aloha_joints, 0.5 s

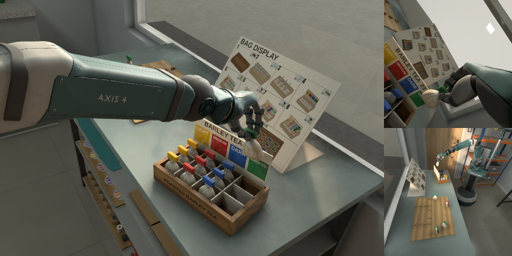R joints 47 18 96 6 -18, 514 -484 235, 15 -43 -89, 79 -49 37, 7, tips 15 32 124, 21 56 125, 4 54 125. Torso joints 473. Base. Camera -73 -355 642, 82 0 -57, 3 -100 5
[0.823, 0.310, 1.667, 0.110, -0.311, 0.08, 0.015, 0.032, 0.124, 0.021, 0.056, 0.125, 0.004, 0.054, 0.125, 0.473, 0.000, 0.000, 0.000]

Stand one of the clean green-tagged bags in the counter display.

[0.823, 0.398, 1.774, -0.081, -0.311, 0.00, 0.016, 0.039, 0.122, 0.021, 0.053, 0.124, 0.004, 0.051, 0.124, 0.473, 0.000, 0.000, 0.000]
